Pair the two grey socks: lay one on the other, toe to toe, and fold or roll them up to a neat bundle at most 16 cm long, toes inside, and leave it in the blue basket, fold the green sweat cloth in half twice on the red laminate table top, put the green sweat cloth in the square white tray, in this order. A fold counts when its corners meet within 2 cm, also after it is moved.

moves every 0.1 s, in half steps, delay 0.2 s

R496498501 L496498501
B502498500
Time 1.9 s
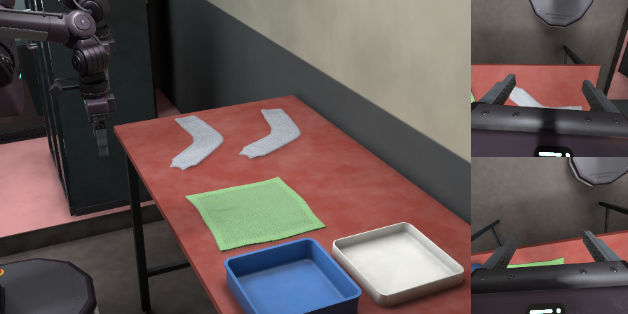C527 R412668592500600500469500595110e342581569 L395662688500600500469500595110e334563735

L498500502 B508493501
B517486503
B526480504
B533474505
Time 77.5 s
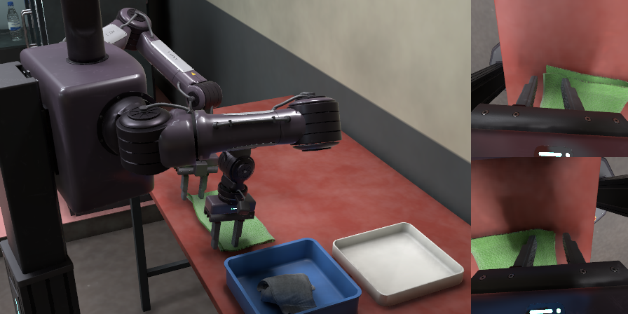C527 R487720557485599495409484463049e532616507 L464720614486599494592515537048e424614658

R488504492e500498506 L487504495
R492500493 L489500496
R494478494 L490476499
R500450494499496502500 L494452500499506502495e494468500
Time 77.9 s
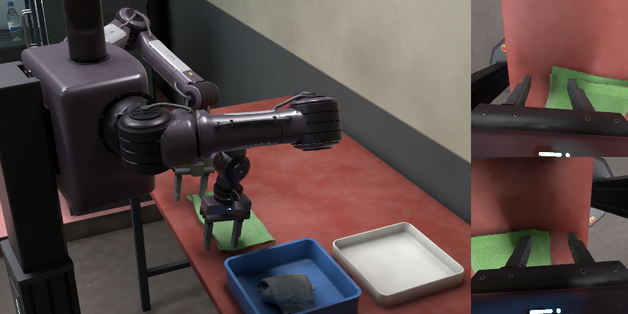C527 R486719557486599494409485462060e532615508 L462719614486599495591515538059e423614658

R520436479501472498500 L506454502501530496500
R541436461504442495500 L513472506503558492491
R565444440504422495500 L523484512501578490500
R583456425506412496500e497444406 L530488517498588487496
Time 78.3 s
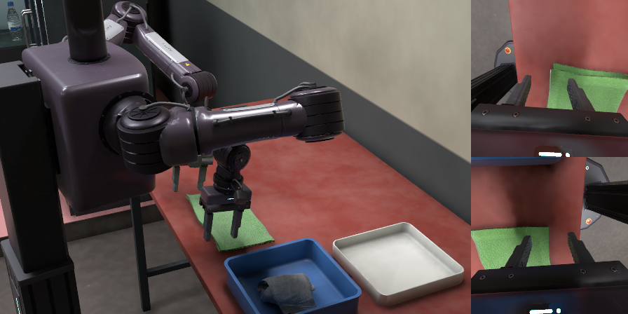C527 R487710555487599493412485454059e533609504 L462712614486599496595514529059e422608658

R592466420508408494500e488452388 L531490519496590486500
R590472419508410496500 L527492520496590486500e482484502
R586476422507412498500 L528494518494588487500e477500507
R584480423509416499500 L528498518491584490500e476512509
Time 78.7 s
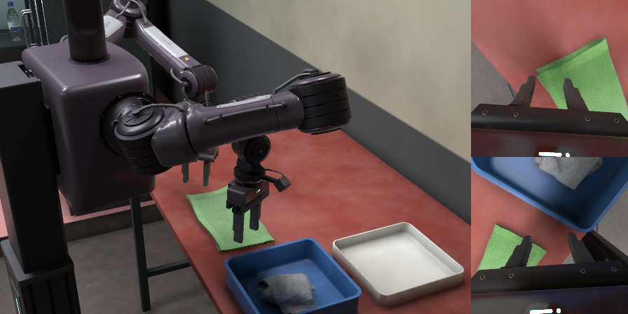C527 R504700540496600493456491410059e531597484 L468709618495600501594505467046e421605658

R576486429507422498500 L526502517490576492500
R568488439506430500500 L523502514492568493500
R546492459504452501500 L513502511493546495500
R519496481 L502500505496520499500
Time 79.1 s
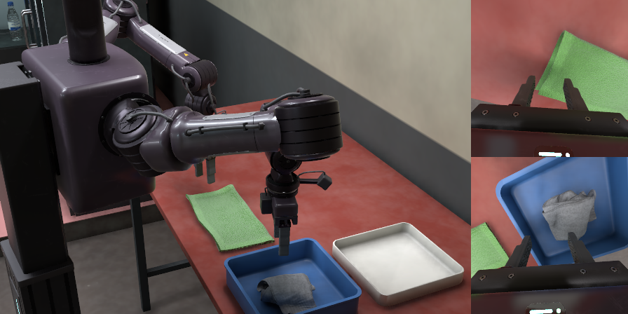C527 R522696523500600498517498402059e524597457 L474709622502600495557495418046e416606659

hold
hold
hold
R496500499501498498500
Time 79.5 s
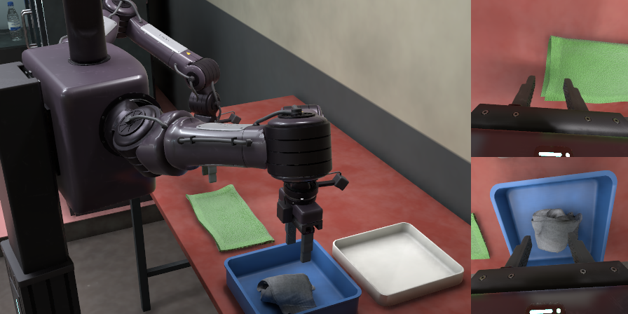C527 R529695518499600500537500407059e520600450 L476709623503600492538491408046e416605659

L499504497
R498498499500500500500 L502520494501500498500
L503538491
L501548490
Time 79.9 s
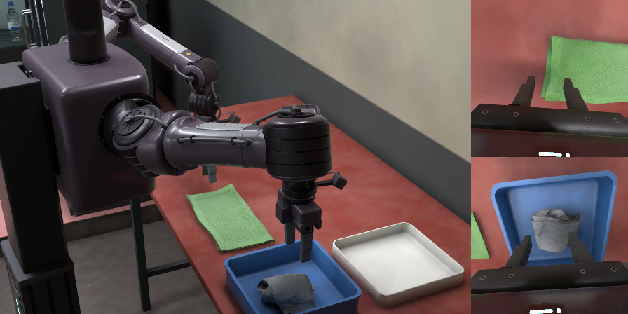C527 R528695518500600500538500408059e520600450 L476709623503600492538492408046e416606659

L501546492e512536502
L499534496e506532502
L499522497501500498488
L501510492
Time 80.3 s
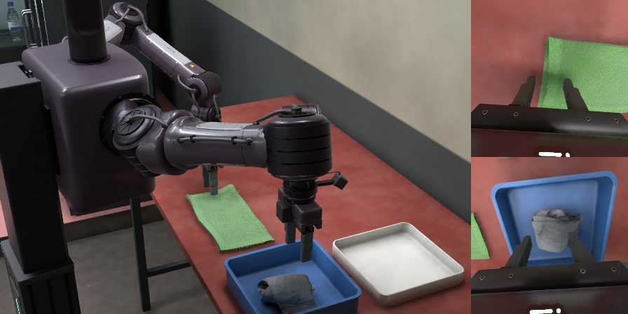C527 R529695518500600500538500408059e520599450 L477719621503600492538491408046e420611659

L502502488500500500477
L503502486
L502504488500500500475
L501504490
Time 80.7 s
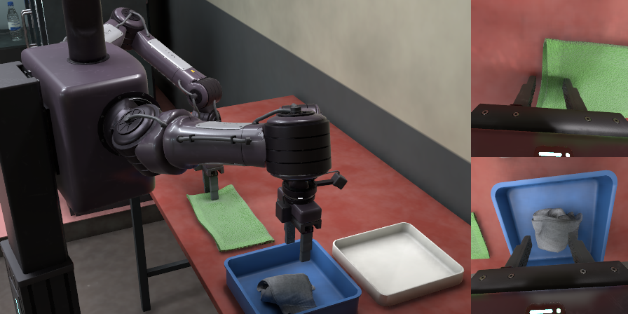C527 R528695518500600500538500408059e520599450 L478721620504600492538491408036e421614659

L499504491502500501493
L500504487502500501494
L501504485
hold
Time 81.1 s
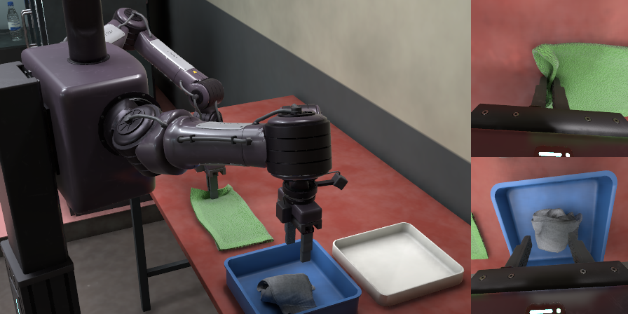C527 R528695518500600500538500408059e520599450 L479721618504600492538491408008e422614658

hold
hold
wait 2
L500470494
L504434482
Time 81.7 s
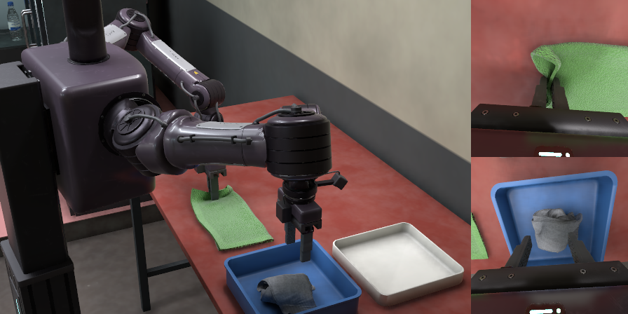C527 R528695518500600500538500408059e520599450 L479721616504600493538492408008e424614658

L514420460
L522424438
L527436429e553468476
L529450430e559474470
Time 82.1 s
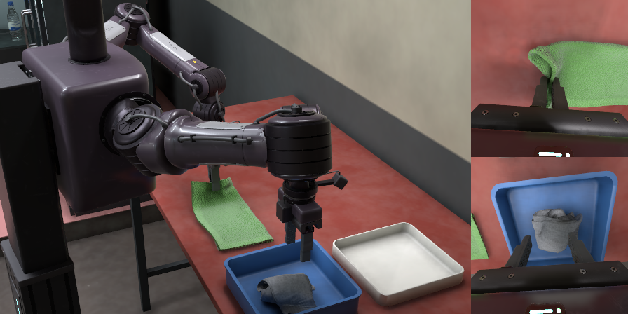C527 R528695518500600500538500408059e520599450 L481710612504600492538491408007e425609657

L527468433e557484469
L524484436e555494468
L524502438e556504467
L521518440
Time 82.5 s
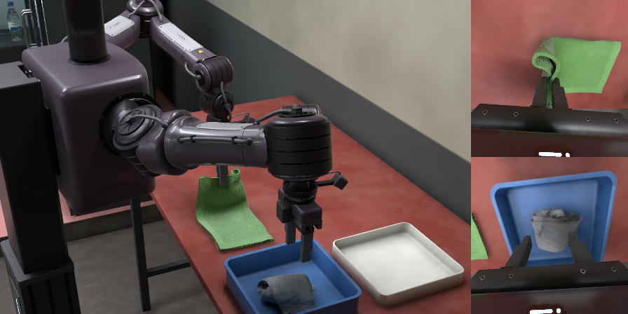C527 R529695518500600500538500408059e520599450 L488699595504600493538492408007e439604649

L522532442
L522540444498500499500
L520546448
L516546453
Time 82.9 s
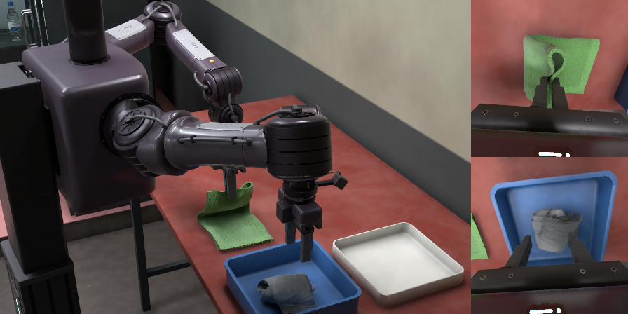C527 R528695518500600500538500408059e520599450 L493702583504600493538492408007e449606643

L508528471
L501508490
hold
hold
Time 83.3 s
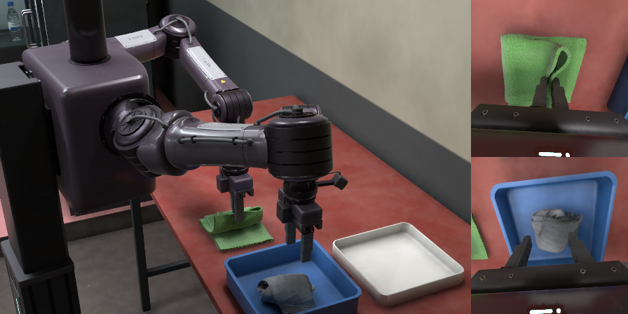C527 R529695518500600500538500408059e520599450 L497711573504600492538491408007e457613636

hold
hold
L499498502
hold
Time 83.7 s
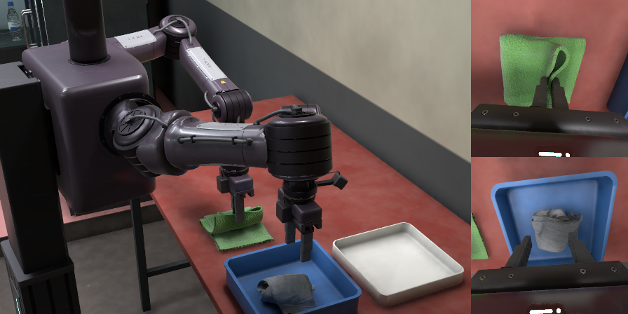C527 R528695518500600500538500408059e520599450 L497711573504600492538491408007e457613636

hold
hold
L500518487
L504538476497500501500
L503540478492500499500
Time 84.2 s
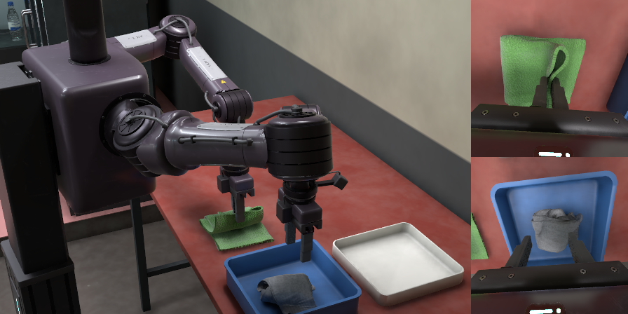C527 R528695518500600500538500408059e520599450 L497711574504600492538491408007e457613636

L501530490489500494507
L501516492491500495500
L502506488494500498523
L504502482
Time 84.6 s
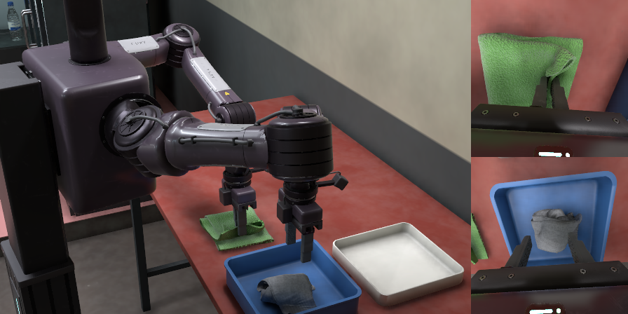C527 R529695518500600500538500407059e520599450 L498719569506599487537486408007e458619635

L505502480500500500540
L505502480e515498482
L504500482500500500540
L504498482498500499540
